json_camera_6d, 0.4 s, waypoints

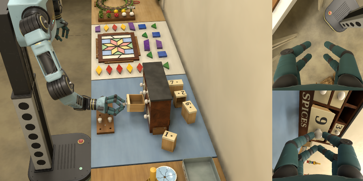R -72 80 1656, 100 5 -4, 3 -91 -41, 14, tips 19 -13 129, 19 17 130, -19 5 127, -19 -6 127. L -495 -355 2117, 8 81 59, -62 50 -60, 30, tips 19 23 131, 19 -23 131, -19 -23 131, -19 23 131. Base. Camera 1215, 0 -77 -64
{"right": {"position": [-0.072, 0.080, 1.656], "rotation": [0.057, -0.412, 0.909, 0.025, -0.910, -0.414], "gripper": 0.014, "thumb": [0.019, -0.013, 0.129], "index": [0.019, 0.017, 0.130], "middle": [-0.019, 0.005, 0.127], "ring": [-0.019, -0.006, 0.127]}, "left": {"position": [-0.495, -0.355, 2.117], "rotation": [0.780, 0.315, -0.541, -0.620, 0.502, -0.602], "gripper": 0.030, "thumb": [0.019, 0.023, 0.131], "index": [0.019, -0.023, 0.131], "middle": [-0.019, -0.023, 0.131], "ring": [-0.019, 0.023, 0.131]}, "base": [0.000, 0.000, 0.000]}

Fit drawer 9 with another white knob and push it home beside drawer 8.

{"right": {"position": [-0.029, 0.083, 1.665], "rotation": [0.057, -0.427, 0.902, -0.003, -0.904, -0.428], "gripper": 0.000, "thumb": [0.019, 0.006, 0.120], "index": [0.022, -0.013, 0.114], "middle": [-0.019, -0.014, 0.115], "ring": [-0.019, 0.013, 0.115]}, "left": {"position": [-0.495, -0.355, 2.117], "rotation": [0.780, 0.315, -0.541, -0.620, 0.502, -0.602], "gripper": 0.031, "thumb": [0.019, 0.023, 0.131], "index": [0.019, -0.024, 0.131], "middle": [-0.019, -0.024, 0.131], "ring": [-0.019, 0.024, 0.131]}, "base": [0.000, 0.000, 0.000]}
